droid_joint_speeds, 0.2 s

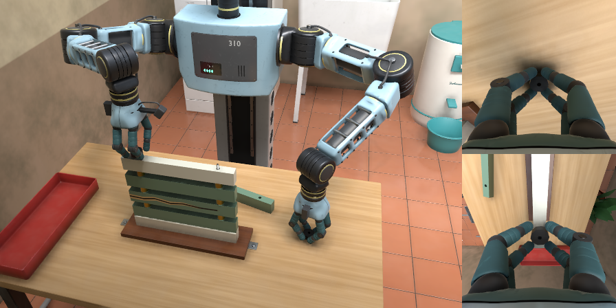R joints 104 25 -88 78 -79 100 -127, 522 -103 264, 0 0 -100, 100 2 0, 17, tips 19 -16 131, 19 17 131, -19 17 131, -19 -16 131. L joints 99 61 -122 101 -91 65 114, 459 313 17, 0 0 -100, 27 96 1, 5, tips 19 11 131, 19 -11 131, -19 -10 131, -19 11 131. Torso joints 631. Base. Camera 1229 346 839, -77 -23 -60, -26 96 -4

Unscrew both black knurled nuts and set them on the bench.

[0.08, 0.01, -0.10, 0.01, 0.07, -0.06, 0.77, 0.85, 0.000, 0.000, 0.000, 0.000, 0.000, 0.000, 0.000, 0.000, 0.000, 0.000, 0.000, 0.000, 0.00, 0.00, 0.00, 0.00, 0.00, 0.00, 0.00, 0.96, 0.000, 0.000, 0.000, 0.000, 0.000, 0.000, 0.000, 0.000, 0.000, 0.000, 0.000, 0.000, -0.001, 0.000, 0.000, 0.00]
